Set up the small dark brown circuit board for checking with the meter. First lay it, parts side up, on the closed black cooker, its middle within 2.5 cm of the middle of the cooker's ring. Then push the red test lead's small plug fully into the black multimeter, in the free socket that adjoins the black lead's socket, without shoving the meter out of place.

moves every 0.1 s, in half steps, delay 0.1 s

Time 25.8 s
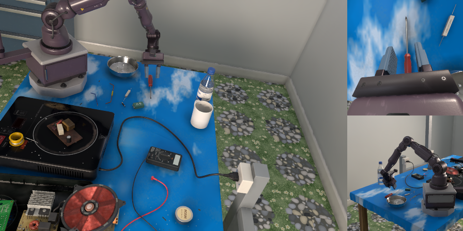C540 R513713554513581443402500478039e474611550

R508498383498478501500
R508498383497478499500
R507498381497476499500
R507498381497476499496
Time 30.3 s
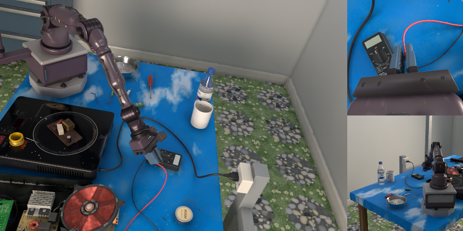C540 R522709435556577469451500413008e454627496

hold
hold
hold
R501504516500492500500
R501506535500484500500
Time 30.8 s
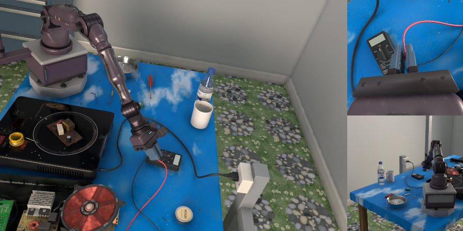C540 R523708437557577470453500412008e454626496

R502514548500476500500
R503522553500474500500
R501526535500482500500
R500526514500492500500
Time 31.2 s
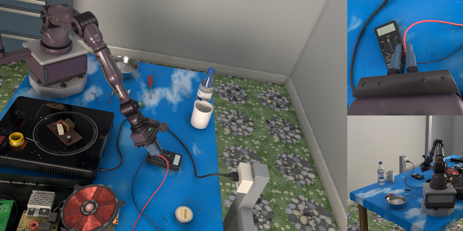C540 R523711446560577479467500406008e449626493

R499518503
R500508500
hold
R500500500
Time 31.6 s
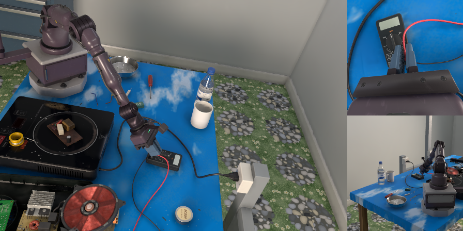C540 R523715447561577480469500405008e449628492

R500500500
R500504500
R501512502
R501516502
R500516500
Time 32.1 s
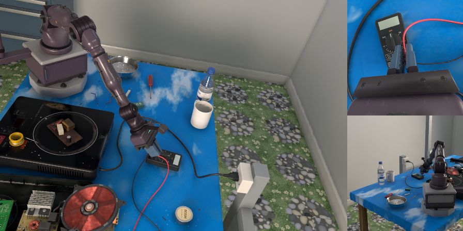C540 R523716447561577480469500405008e449629491

R501514497
R500512500
R501508502
hold
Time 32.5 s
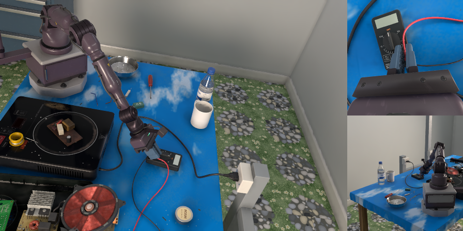C540 R523719447561577480469500405008e449631491

R501502502
R501500502
R501496502
R500494500
